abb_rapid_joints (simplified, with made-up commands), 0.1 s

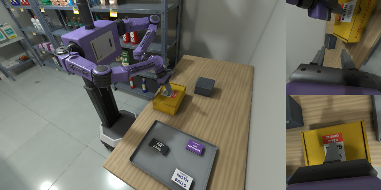R joints 83 9 82 78 35 85 50, 592 38 105, 44 1 -90, 3 -100 0, 0. L joints 90 55 59 140 -31 99 -13, 475 165 162, 90 3 -44, -44 -1 -90, 50. Torso joints 819. Base. Camera 859 -630 739, -44 59 -68, 85 51 -10
T_ROB_R: MoveAbsJ [82.8,9.0,82.4,77.7,35.0,84.8,49.5], v10, fine, tool0;
T_ROB_R: g_MoveTo 0.0;
T_ROB_L: MoveAbsJ [89.6,55.2,58.8,139.8,-30.8,99.1,-12.6], v10, fine, tool0;
T_ROB_L: g_MoveTo 50.4;
Set_torso [819.2];
Set_base [0.0,0.0,0.0];

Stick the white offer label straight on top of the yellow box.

T_ROB_R: MoveAbsJ [83.0,10.7,81.4,83.1,33.5,86.4,52.7], v300, fine, tool0;
T_ROB_R: g_MoveTo 0.6;
T_ROB_L: MoveAbsJ [89.5,55.2,58.8,139.7,-30.8,99.0,-12.6], v10, fine, tool0;
Set_base [0.1,0.0,0.0];
